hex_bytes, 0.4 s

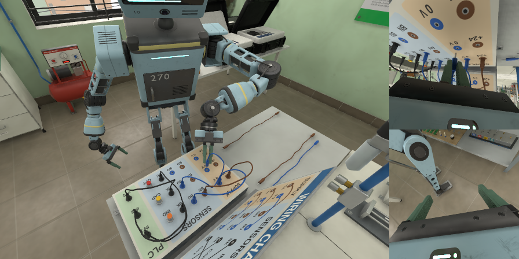R -478 1031 767, 68 73 -6, -14 5 -99, 110. L 69 584 440, -3 71 -70, 100 0 -4, 11. Base. Camera 1512, 2 69 73, 100 -3 0

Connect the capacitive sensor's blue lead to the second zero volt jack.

800800800800800800000845816866800800800FEF800800800
